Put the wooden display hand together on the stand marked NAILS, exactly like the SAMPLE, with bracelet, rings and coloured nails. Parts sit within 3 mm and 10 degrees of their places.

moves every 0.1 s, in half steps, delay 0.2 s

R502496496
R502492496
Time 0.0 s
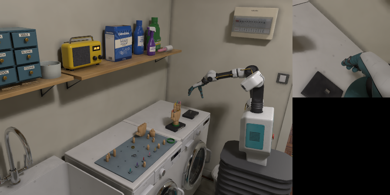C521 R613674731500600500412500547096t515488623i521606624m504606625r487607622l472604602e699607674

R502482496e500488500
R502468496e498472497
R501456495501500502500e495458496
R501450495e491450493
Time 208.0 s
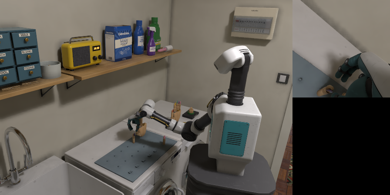C521 R486698619500600500415500553028t515525624i524569626m507569625r490540566l478539559e575674571

R504520498500508500500
R504540498
R502554497
R502558497502502501500
R502554497t500504500i500494500m500495500
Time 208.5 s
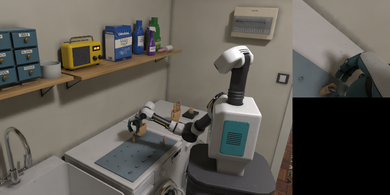C521 R487705619500600500417501556028t515525624i524569626m507569625r490540566l478539559e575676568

R501542498
R501528498i500494500m500495500
R501512498t500503501i500494500m500495500
R502502497t500503501i500494500m500495500
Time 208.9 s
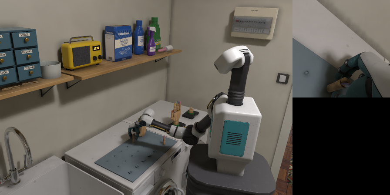C521 R487715619500600500417500556022t515528624i524564626m507565625r490540566l478539559e576677566

Rt500504500i500494500m500495500
Rt500506500i500494500m500495500
Rt501504499i499497499m499499499
Rt501509497i498496498m499497498r500500498l501500499
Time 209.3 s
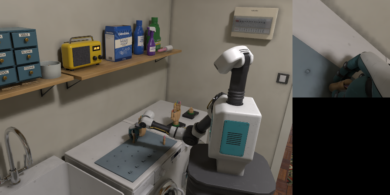C521 R487717619500600500417500556013t515531625i524558626m507559626r490540566l478539559e576678565

Rt502514495i498494497m499494497r500500497l501500497
Rt502515495i498492497m500493497r500500497
Rr500500497l501500497
R501490498t501513496r500500497
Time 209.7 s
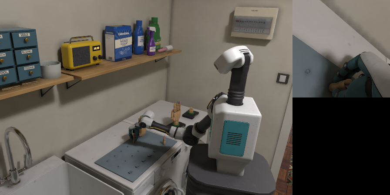C521 R487717619500600500417500556010t515533624i524557626m506559625r490540564l479539558e576678565

R501480498r500500497l500500498
R504458498r500500497l500500498
R507432500
R518412505r500501497l500501498
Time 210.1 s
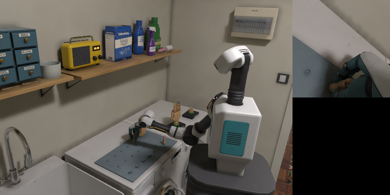C521 R487716619500600500417500556010t515534624i524557626m506559625r490540561l479539555e576677566

R530400513
R541400521498498499500
R549404531r499501499l500501499
R550410541
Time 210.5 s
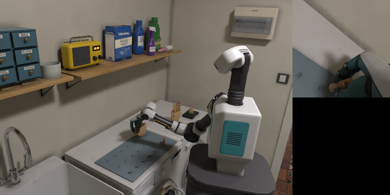C521 R490700621500600501417499556010t515534624i524557626m506559625r490541557l479540552e579674572

R547416551500498500500
R536422565r500501499l500501499
R524432579500498500500
R510458582
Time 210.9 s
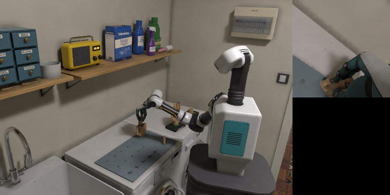C521 R500682629500600500417500555010t515534624i524557626m506559625r490542557l478541551e589664587

R498498571
R493540549
R495576521
R501584503
